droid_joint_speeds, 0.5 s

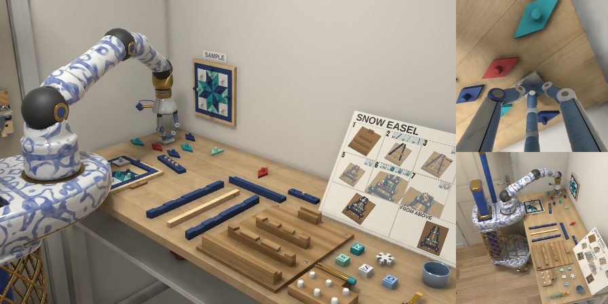R joints -18 65 11 56 -12 58 6, 633 236 31, 2 0 -100, 93 37 1, 8, tips 0 -12 147, 11 6 147, -10 6 147. Torso joints 550. Base. Camera -521 -1190 696, 67 64 -37, 69 -72 0

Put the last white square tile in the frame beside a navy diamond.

[0.13, -0.60, 0.02, 0.83, 0.03, -0.21, -0.01, 1.00, 0.000, 0.000, 0.000, 0.000, 0.000, 0.000, 0.000, 0.000, 0.000, 0.000, 0.000, 0.000, 0.000]
